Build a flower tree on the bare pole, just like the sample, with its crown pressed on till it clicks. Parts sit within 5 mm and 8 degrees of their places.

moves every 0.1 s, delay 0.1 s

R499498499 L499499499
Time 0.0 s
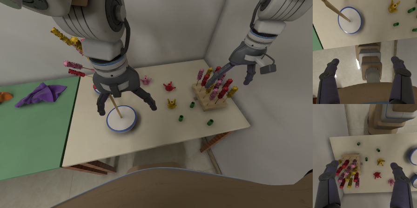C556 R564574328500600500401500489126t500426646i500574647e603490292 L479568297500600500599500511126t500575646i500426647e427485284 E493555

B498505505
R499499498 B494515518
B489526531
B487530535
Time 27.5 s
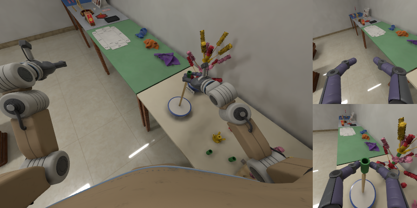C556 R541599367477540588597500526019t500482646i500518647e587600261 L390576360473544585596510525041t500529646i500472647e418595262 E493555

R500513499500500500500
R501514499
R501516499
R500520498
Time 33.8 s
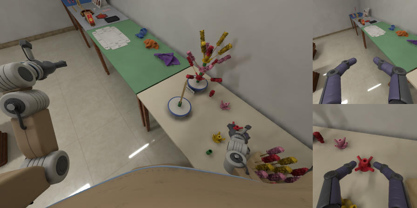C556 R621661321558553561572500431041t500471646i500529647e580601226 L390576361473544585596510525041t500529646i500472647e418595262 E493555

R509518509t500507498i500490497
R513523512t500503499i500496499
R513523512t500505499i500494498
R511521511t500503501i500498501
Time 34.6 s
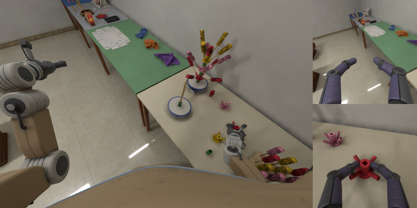C556 R628675328559553561572500431025t500479646i500520646e581603241 L390576361473545585596510525041t500529646i500472647e418595262 E493555

Rt500501500i500498500
Rt500503499i500493498
R500497499t500506497i500488495
R500489499t500509497i500486495
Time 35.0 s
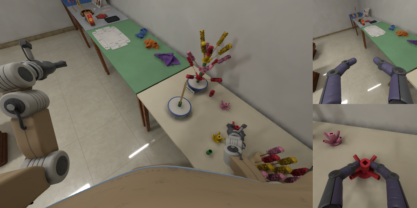C556 R628675328559553561572500431022t500481646i500519647e581603242 L390576361473544585596510525041t500529646i500472647e418595262 E493555

R499479500
R498468503499498500500t500510497e510497484
R496459508499496499500e514496485
R494454513498494499500t500509497
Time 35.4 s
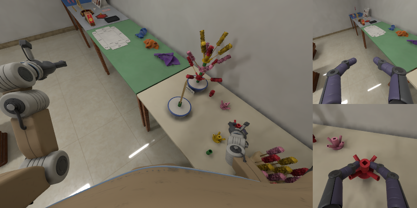C556 R628667329558554561573499432020t500481646i500518646e583603237 L390576361473544585596510525041t500529646i500472647e418595262 E493555

R493450517496492499500
R492449519495490499500
R491450520496489499500e521494504
R488451519497489499500e520494508
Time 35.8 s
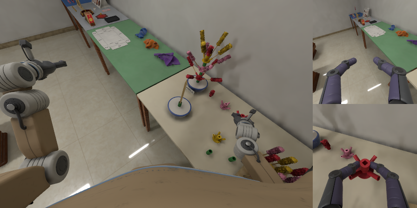C556 R625647336551556564580495440020t500482646i500518646e589601233 L390576361473544585596510525041t500529646i500472647e417595262 E493555

R484453519497489499500e516495512
R479455519497489499500e512496515
R474458519498488500500e508498517
R468462517499488501500
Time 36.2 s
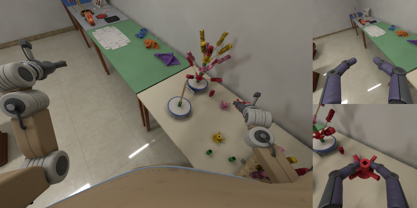C556 R618628344542559569589491455020t500482646i500518646e597598237 L390576361473544585596510525041t500529646i500472647e417595262 E493555

R463465516500487501500
R458469515501487501500
R455473514501487501500
R452477513502487502500
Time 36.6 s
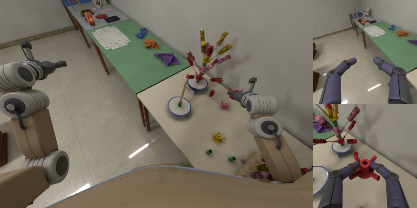C556 R603614352528560575595491471020t500482646i500518646e596599244 L390576361473544585596510525041t500529646i500472647e417595262 E493555

R451480512502488502500
R450482511502488502500e486503519
R451484510503488502500
R450484510503488503500
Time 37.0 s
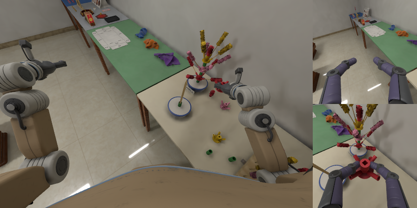C556 R582605358513559580599494489020t500482646i500518646e590601252 L390576361473545585596510525041t500529646i500472647e418595262 E493555

R450485510502488503500
R448485511502488502500
R449484511503488502500
R454485509503489502500
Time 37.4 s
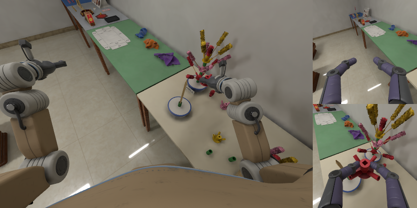C556 R561599363497556583600497506020t500482646i500518646e581602259 L390575360473544585596510525041t500529646i500472647e418595262 E493555

R460489507502490502500
R470496505502493502500e481499507
R479502504501495502500e490499503
R491504501e496500500
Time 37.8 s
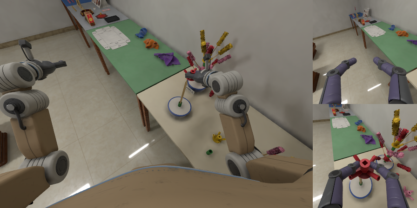C556 R544595367484553583598499519020t500482646i500518646e571601264 L390576360473544585596510525041t500529646i500472647e418595262 E493555

R498501499
hold
hold
hold
